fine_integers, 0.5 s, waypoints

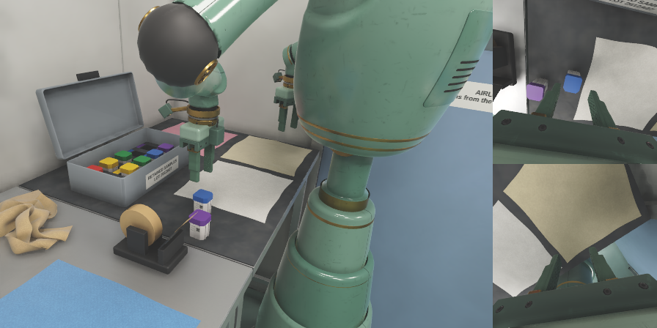R 263 -68 130, 0 0 -100, 0 -100 0, 49. L 198 314 106, 0 0 -100, 37 -93 0, 48. Base. Camera -351 743 455, 63 -66 -42, -69 -72 9
26295,-6834,13034,-31386,12,45,4898,19784,31416,10570,30845,5909,-69,4804,0,0,0

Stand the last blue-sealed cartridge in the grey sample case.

26338,-6841,13017,-31373,8,39,4898,18842,31480,7537,30840,5922,-64,4804,0,2,1
